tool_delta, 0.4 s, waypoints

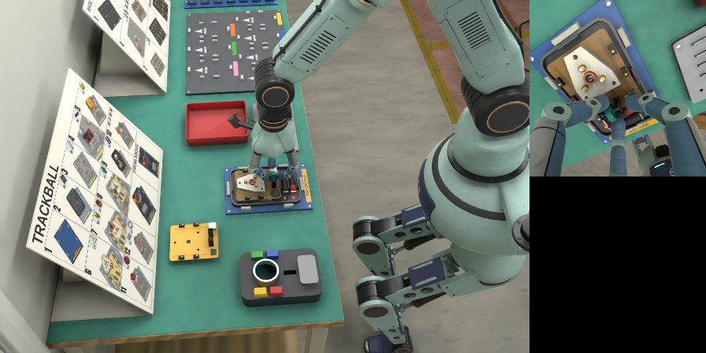R 23 921 767, 1 100 0, 82 -1 57, 24, tips 0 -20 146, 17 9 146, -18 11 146. Base. Camera 972, 0 78 63, 100 -1 0

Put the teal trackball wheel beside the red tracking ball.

R499500500500500500481t500505498i496497498m505495498 B500500500
